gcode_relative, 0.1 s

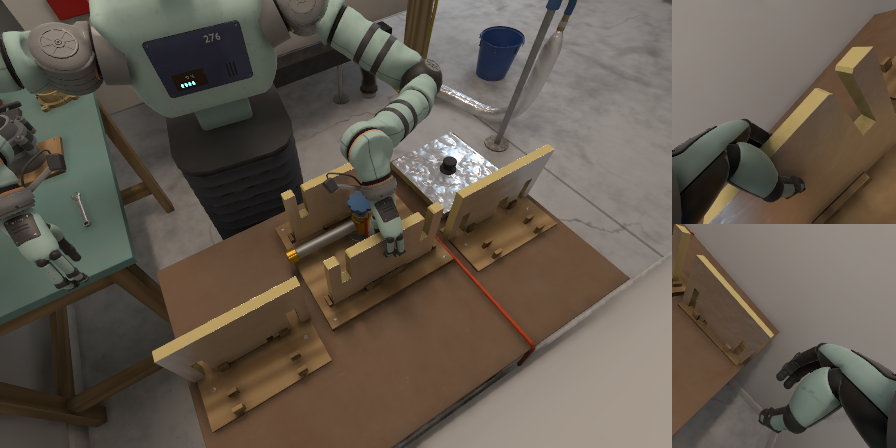R 442 -296 251, 0 0 -100, 98 18 0, 36, tips 12 15 105, 18 64 105, 3 64 105. L 544 216 135, 1 -1 -100, -99 -12 -1, 16, tips 12 -24 105, 18 -52 106, 2 -52 106. Base. Camera 857 32 725, -56 16 -81, 36 93 -6

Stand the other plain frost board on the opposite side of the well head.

T1 G91 G1 X0.0 Y0.0 Z0.0 A0.0 B0.0 C0.0 S36.1
T2 G91 G1 X0.0 Y0.0 Z0.0 A0.0 B0.0 C0.0 S15.0
T2 M100 (thumb) 0.0 6.8 1.2
T2 M100 (index) 0.9 -1.9 0.9
T2 M100 (middle) -0.3 -2.1 1.0
